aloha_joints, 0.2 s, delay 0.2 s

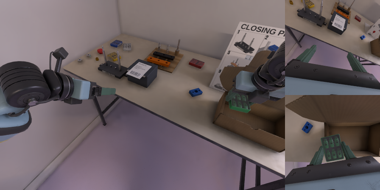R joints 97 56 -53 115 -115 102 66, 532 -319 121, 30 -10 -95, -30 -95 0, 55. L joints 78 45 -38 128 -131 77 42, 546 161 146, 64 -40 -66, -38 -91 18, 101. Torso joints 313. Base. Camera 223 2 463, 68 2 -73, 3 -100 0
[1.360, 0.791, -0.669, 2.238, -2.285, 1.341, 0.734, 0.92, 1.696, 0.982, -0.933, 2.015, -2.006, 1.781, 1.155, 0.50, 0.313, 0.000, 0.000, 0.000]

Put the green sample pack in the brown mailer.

[1.360, 0.791, -0.669, 2.238, -2.285, 1.342, 0.734, 0.92, 1.609, 1.144, -0.889, 2.032, -1.993, 1.743, 1.246, 0.41, 0.313, 0.000, 0.000, 0.000]
